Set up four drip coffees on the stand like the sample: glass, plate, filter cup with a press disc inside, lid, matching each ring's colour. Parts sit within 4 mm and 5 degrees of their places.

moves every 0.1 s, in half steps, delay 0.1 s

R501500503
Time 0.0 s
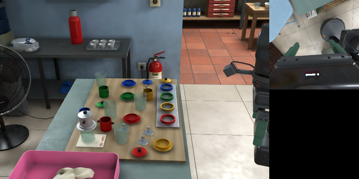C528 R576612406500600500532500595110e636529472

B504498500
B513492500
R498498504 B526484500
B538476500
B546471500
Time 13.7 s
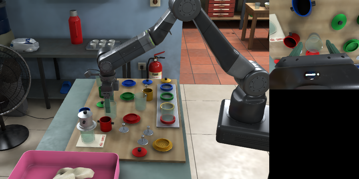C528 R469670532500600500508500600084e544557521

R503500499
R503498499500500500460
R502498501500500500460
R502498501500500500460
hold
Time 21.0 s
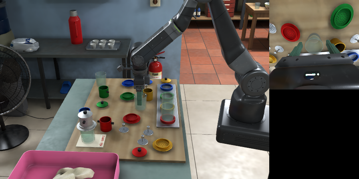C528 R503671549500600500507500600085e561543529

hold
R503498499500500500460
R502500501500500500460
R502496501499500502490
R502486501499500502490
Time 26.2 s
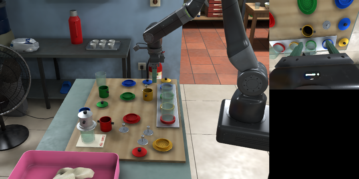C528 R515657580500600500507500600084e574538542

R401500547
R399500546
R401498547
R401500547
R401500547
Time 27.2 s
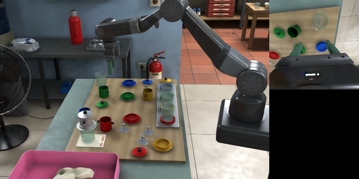C528 R461658606501600500507500600084e536573559

R431510532
R455512521
R478506511
hold
hold
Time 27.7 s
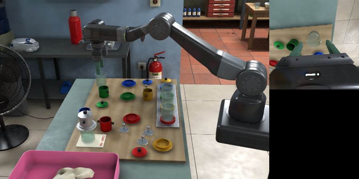C528 R450661611500600500507500600084e528588563

hold
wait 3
R502498496
hold
hold
hold
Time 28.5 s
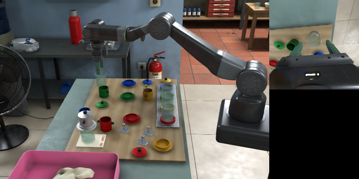C528 R450661611500600500507500600084e528588562

R503518499
R503536499
R503542499
R501534498
R503522499
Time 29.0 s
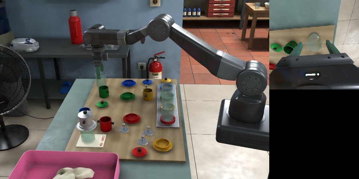C528 R450669611500600500507500600084e527590563

R503514499
hold
hold
R501498498500500500460
R501498498500500500460
R501498498500500500460
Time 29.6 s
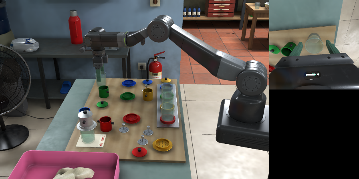C528 R450671611500600500507500600084e527591563

hold
R503498499500500500460
R503498499500500500460
R503496499500500500490
R503486499500500500490
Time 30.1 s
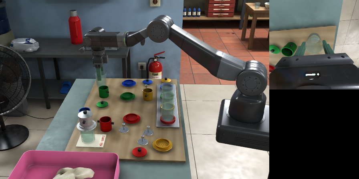C528 R450671611500600500507500600059e527591563

R505470498500500500490
R520458497
R539452494
R568456486
R593466481
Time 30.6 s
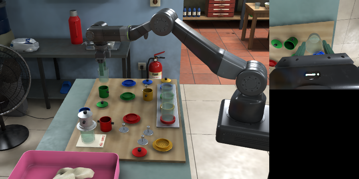C528 R458661609500600500507500600059e534578561

R608476480
R610484481
R610490479
R610492479
R610492479
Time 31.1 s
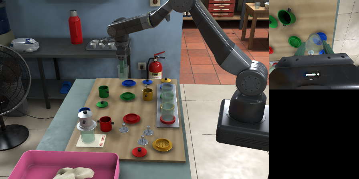C528 R487658604500600500507500600059e553554557

R610494479
R610494479500500500500
R610494479
R610496479
R610500481
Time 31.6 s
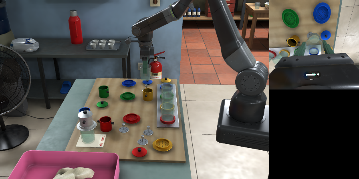C528 R516657599499600500507500600059e572541552

R605506481
R595512482
R570520487
R543524491
R519518494
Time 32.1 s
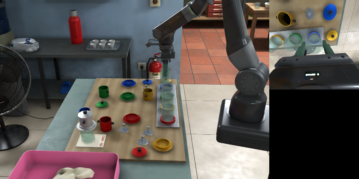C528 R537661595500600500507500600059e582536549

hold
R501498498
hold
R503498499
R501506498
R501514498
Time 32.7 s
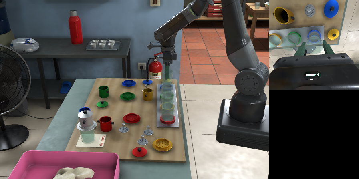C528 R538663595500600500507500600059e581536550

R501520498
R501522498
R501518498
R500512500
R500508500
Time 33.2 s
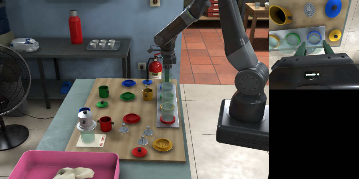C528 R538668595500600500507500600059e578538552

R501506498500500500517
hold
hold
hold
hold
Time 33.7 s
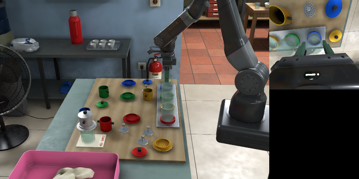C528 R538669595500600500507500600075e577538552

hold
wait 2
R503470499
R497444501
R481440506
R457458513500500500506
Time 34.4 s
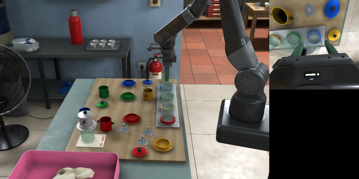C528 R537661595500600500507500600076e581536549

R426482525
R406504532
R397518536
R398524535
R401530534
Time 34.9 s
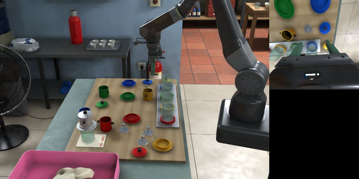C528 R515660603500600499507501600082e566545556

R404534533
R409540531
R418544527
R443542518
R468536510
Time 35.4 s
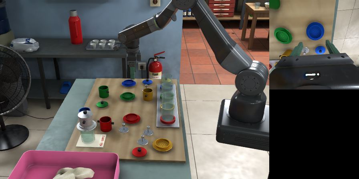C528 R490671611501600499507501600082e549561563

R489520503
R497506501
hold
hold
R503510499
